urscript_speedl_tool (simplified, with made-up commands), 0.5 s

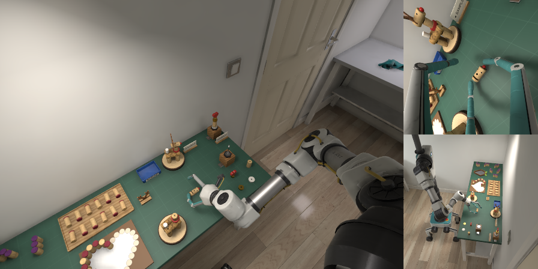R -36 897 458, -45 68 58, 42 73 -53, 71, tips 0 -42 199, 36 21 199, -36 21 199. Base. Camera 940, 0 76 65, 100 0 0

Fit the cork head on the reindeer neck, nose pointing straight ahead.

speedl(in_tool([-0.001, 0.015, 0.012, 0.00, -0.01, 0.00]), a=5)
rq_move(150)
set_thumb([0.000, 0.000, 0.000])
set_index([0.000, 0.000, 0.000])
set_middle([0.000, 0.000, 0.000])
set_base([0.000, 0.000, 0.000])
